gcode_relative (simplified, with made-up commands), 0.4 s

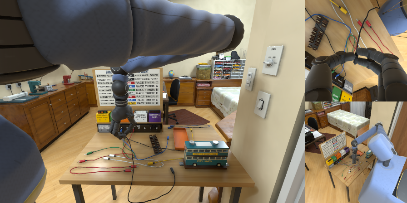R 545 -295 152, 6 2 -100, -65 76 -2, 3, tips 0 -14 159, 15 10 160, -15 13 161. Base. Camera -121 -425 556, 95 -4 -31, -5 -100 -2

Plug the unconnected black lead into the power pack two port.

G91 G1 X71.4 Y63.2 Z0.8 A-0.8 B-0.5 C-13.3 S0.0
